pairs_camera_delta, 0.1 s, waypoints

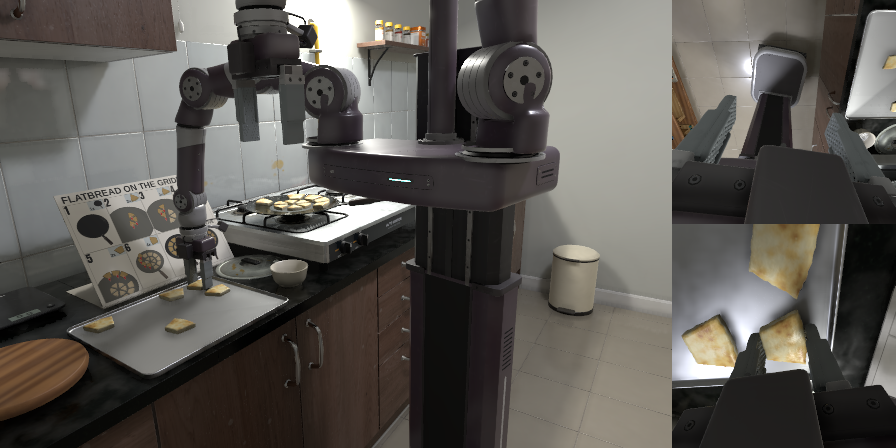R -359 152 1194, 3 96 26, -87 -10 48, 43. L -90 -124 620, 4 96 26, -67 -17 72, 94. Base. Camera 464, -4 -96 -26

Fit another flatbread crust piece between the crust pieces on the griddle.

R: position x=+0 y=+0 z=+0 rotation rx=+0.3 ry=+0.1 rz=-0.3 grip=-5 | L: position x=+1 y=+0 z=+0 rotation rx=+0.0 ry=+0.0 rz=+0.1 | base forward=+0 left=+0 turn_left=+0.0
